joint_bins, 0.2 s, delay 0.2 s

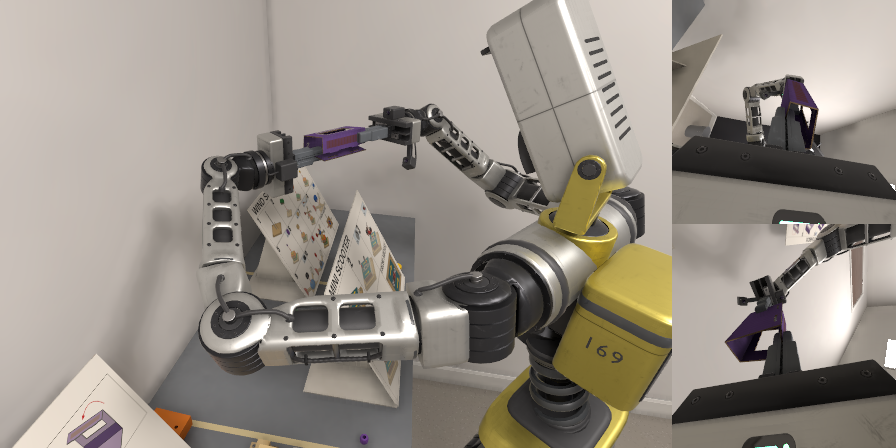R joints 70 25 -43 96 -62 49 -30, 452 58 454, -1 100 0, -100 -1 8, 1. L joints 77 55 -58 85 -20 65 22, 485 145 426, 1 -100 0, -1 0 100, 1. Torso joints 457. Base. Camera -128 605 710, 66 -56 -50, -63 -77 3

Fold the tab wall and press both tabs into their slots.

128 128 128 128 128 128 128 2 128 128 128 128 128 128 128 0 128 128 128 128
